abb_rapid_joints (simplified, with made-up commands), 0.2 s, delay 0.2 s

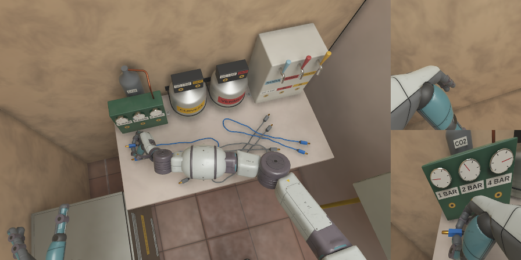R joints 91 11 -80 72 22 -54 124, 930 193 54, 32 64 -70, 86 -51 -7, 4, tips 25 42 132, 27 78 134, 9 55 79. L joints 73 63 -12 136 22 -102 151, 653 438 566, 99 -11 -6, -9 -97 24, 119, tips 21 14 152, 30 -130 154, 6 -130 154. Torso joints 466. Base. Camera 451 107 1243, 32 -17 -93, -48 -88 0
T_ROB_R: MoveAbsJ [90.9,10.9,-80.2,72.4,21.9,-54.0,123.9], v10, fine, tool0;
T_ROB_R: g_MoveTo 3.6;
T_ROB_R: Set_thumb [24.7,42.1,132.5];
T_ROB_R: Set_index [26.5,77.5,134.0];
T_ROB_R: Set_middle [8.6,54.7,79.4];
T_ROB_L: MoveAbsJ [72.6,63.4,-12.1,135.5,21.6,-101.6,150.7], v10, fine, tool0;
T_ROB_L: g_MoveTo 119.0;
T_ROB_L: Set_thumb [21.4,13.7,151.9];
T_ROB_L: Set_index [29.9,-129.7,153.6];
T_ROB_L: Set_middle [5.8,-130.2,154.5];
Set_torso [466.4];
Set_base [0.0,0.0,0.0];

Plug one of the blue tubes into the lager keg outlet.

T_ROB_R: MoveAbsJ [90.9,10.9,-80.0,72.8,22.3,-54.6,124.3], v10, fine, tool0;
T_ROB_R: g_MoveTo 0.0;
T_ROB_R: Set_thumb [25.2,50.7,128.9];
T_ROB_R: Set_index [27.6,70.2,131.4];
T_ROB_R: Set_middle [8.6,56.2,78.5];
T_ROB_L: MoveAbsJ [72.5,63.4,-12.1,135.6,21.6,-101.7,150.7], v10, fine, tool0;
Set_base [0.0,-0.2,0.0];
